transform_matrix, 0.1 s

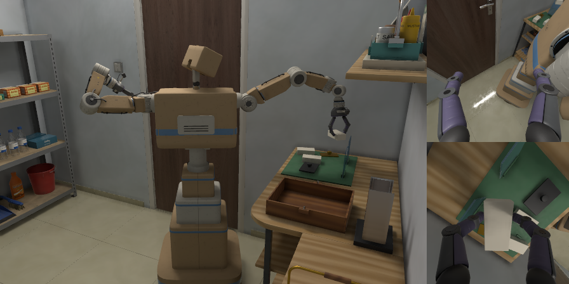R 2 -792 976, -19 -4 -98, -19 98 -1, 46, tips 0 -31 146, 0 32 146. L 166 365 1157, 36 -72 -60, -86 -50 7, 126, tips 0 75 146, 0 -74 147. Base. Camera -1797 -89 1554, 95 0 -33, 0 -100 -1
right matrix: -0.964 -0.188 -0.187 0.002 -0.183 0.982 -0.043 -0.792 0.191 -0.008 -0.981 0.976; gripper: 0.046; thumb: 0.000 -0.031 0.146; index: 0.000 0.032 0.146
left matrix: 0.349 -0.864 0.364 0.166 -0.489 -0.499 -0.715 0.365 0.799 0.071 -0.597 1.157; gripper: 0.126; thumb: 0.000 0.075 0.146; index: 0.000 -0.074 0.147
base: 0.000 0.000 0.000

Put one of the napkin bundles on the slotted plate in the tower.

right matrix: -0.968 -0.188 -0.169 -0.001 -0.185 0.982 -0.032 -0.799 0.172 0.000 -0.985 1.029; gripper: 0.032; thumb: 0.000 -0.023 0.144; index: 0.000 0.019 0.143
left matrix: 0.348 -0.864 0.364 0.166 -0.489 -0.499 -0.716 0.365 0.800 0.071 -0.596 1.157
